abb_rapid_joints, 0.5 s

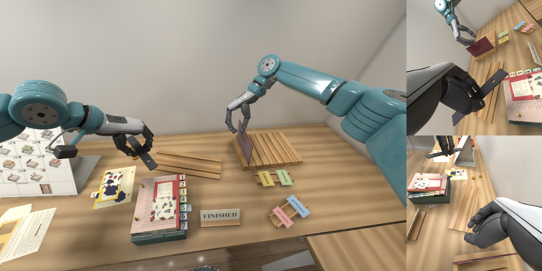R joints 96 33 -86 60 119 -85 -22, 535 -187 199, -53 1 -85, 47 84 -28, 12, tips 15 33 124, 21 61 125, 4 61 125. L joints 96 57 -83 120 89 -56 5, 456 140 224, 2 -3 -100, -51 86 -4, 21, tips 15 -29 124, 21 -66 125, 4 -64 125. Torso joints 291. Base. Head -7 44. Camera 156 -10 550, 72 -9 -69, -13 -99 0
T_ROB_R: MoveAbsJ [96.1,33.5,-86.5,60.2,118.5,-85.1,-22.3], vmax, fine, tool0;
T_ROB_R: g_MoveTo 12.3;
T_ROB_R: Set_thumb [15.4,33.3,124.0];
T_ROB_R: Set_index [21.3,60.6,125.3];
T_ROB_R: Set_middle [3.7,60.7,124.9];
T_ROB_L: MoveAbsJ [96.5,56.6,-83.1,119.6,88.8,-56.3,4.6], vmax, fine, tool0;
T_ROB_L: g_MoveTo 20.6;
T_ROB_L: Set_thumb [14.7,-29.3,124.1];
T_ROB_L: Set_index [20.7,-65.7,125.1];
T_ROB_L: Set_middle [4.1,-64.2,125.2];
Set_torso [291.0];
Set_base [0.0,0.0,0.0];
Set_head [-7.2,43.7];

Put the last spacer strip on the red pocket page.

T_ROB_R: MoveAbsJ [94.8,38.7,-79.7,62.3,115.3,-83.3,-58.1], vmax, fine, tool0;
T_ROB_R: g_MoveTo 12.1;
T_ROB_R: Set_thumb [14.7,33.8,124.0];
T_ROB_R: Set_index [21.2,60.6,125.3];
T_ROB_R: Set_middle [3.7,60.8,124.8];
T_ROB_L: MoveAbsJ [86.9,64.8,-86.2,127.3,102.1,-53.8,-32.5], vmax, fine, tool0;
T_ROB_L: g_MoveTo 5.8;
T_ROB_L: Set_thumb [15.0,-34.4,123.0];
T_ROB_L: Set_index [20.6,-63.6,124.6];
T_ROB_L: Set_middle [4.2,-61.4,124.2];
Set_base [0.1,0.0,0.0];
